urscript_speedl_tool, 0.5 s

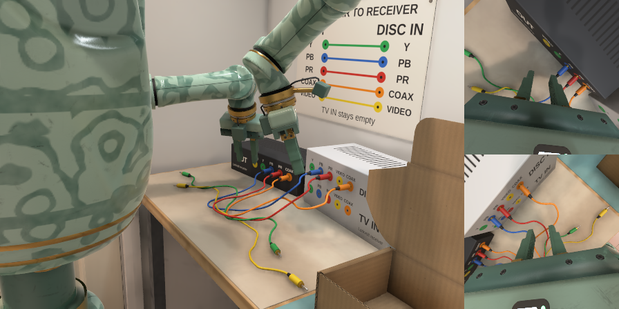R 132 241 771, 32 95 -4, -14 0 -99, 28. L 43 300 1025, 12 95 30, 93 0 -37, 30. Base. Camera 384, 0 28 96, 100 -1 0

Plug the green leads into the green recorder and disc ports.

speedl(in_tool([-0.077, 0.133, -0.034, -0.36, 0.02, 1.02]), a=5) # right
rq_move(176) # right
speedl(in_tool([0.009, -0.148, 0.019, 0.37, 0.02, -1.07]), a=5) # left
rq_move(185) # left
set_base([0.000, 0.000, 0.000])
